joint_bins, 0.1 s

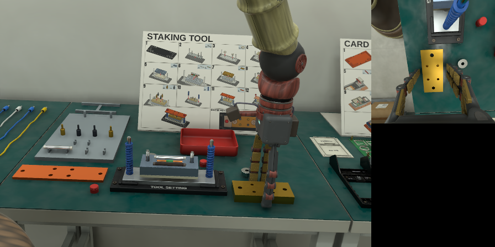R joints 32 38 32 71 0 39 45, 593 -345 821, 0 0 -100, 98 22 0, 78. Torso joints 258. Camera -103 -321 1246, 90 20 -39, 23 -97 4

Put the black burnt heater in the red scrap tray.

128 126 128 129 128 129 128 150 128
